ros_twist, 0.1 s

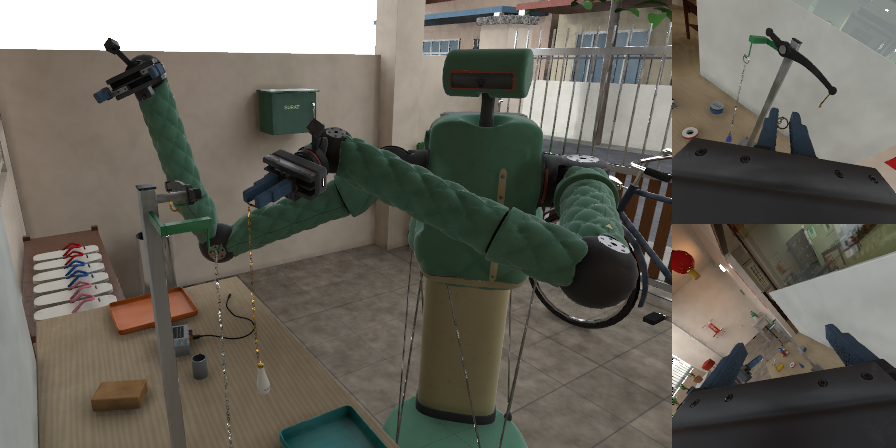R 519 -748 600, 92 38 -9, 32 -86 -40, 110. L 694 -401 434, 88 -41 -24, -37 -91 20, 17. Camera 1399 -95 647, -92 -22 -32, -24 97 1

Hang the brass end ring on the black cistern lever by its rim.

right_twist: {linear: {x: -0.001, y: -0.001, z: 0.000}, angular: {x: 0.00, y: 0.00, z: 0.00}}
right_gripper: {position: 0.110}
left_twist: {linear: {x: 0.034, y: -0.118, z: -0.002}, angular: {x: -0.04, y: 0.04, z: 0.11}}
left_gripper: {position: 0.010}
